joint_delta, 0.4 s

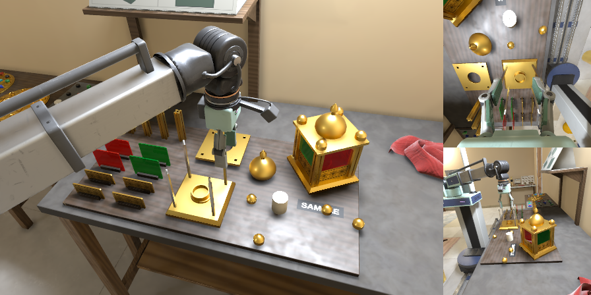R joints -56 95 123 152 0 -95 56, 462 605 193, 0 0 -100, 0 -100 0, 59. Torso joints 662. Camera 628 131 659, -26 70 -67, 95 30 -6

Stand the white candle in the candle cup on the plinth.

R550434531531499567449500
